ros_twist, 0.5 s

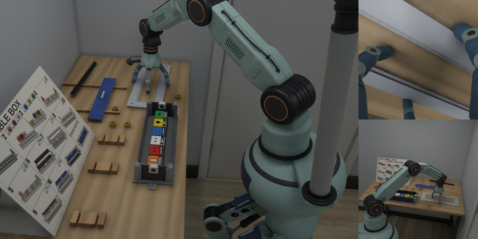R 406 -435 815, 1 4 -100, -7 -100 -4, 117, tips 0 -51 149, 71 15 147, -73 19 146. Base. Camera 281 896 1620, -1 -80 -59, -100 -3 6

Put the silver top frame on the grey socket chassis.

twist: {linear: {x: 0.000, y: 0.000, z: 0.000}, angular: {x: 0.00, y: 0.00, z: 0.00}}
gripper: {position: 0.100}
thumb: {thumb_x: 0.000, thumb_y: 0.000, thumb_z: 0.000}
index: {index_x: 0.000, index_y: 0.000, index_z: 0.000}
middle: {middle_x: 0.002, middle_y: -0.001, middle_z: -0.002}
cmd_vel: {linear: {x: 0.000, y: 0.000}, angular: {z: 0.000}}
